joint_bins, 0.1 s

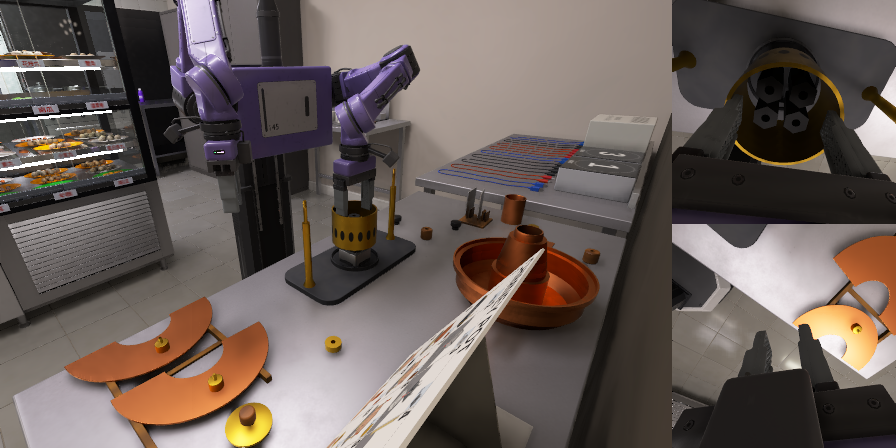R joints 162 0 -16 118 21 -52 -63, 430 -340 221, 0 0 -100, 84 -55 0, 30. L joints 107 1 66 78 88 85 52, 485 -69 149, -1 0 -100, 11 -99 0, 80. Torso joints 725. Base. Camera 1035 -588 455, -70 58 -41, 65 76 -2

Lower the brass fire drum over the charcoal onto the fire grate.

128 128 128 128 128 128 128 82 128 129 128 129 128 127 129 238 128 128 128 128
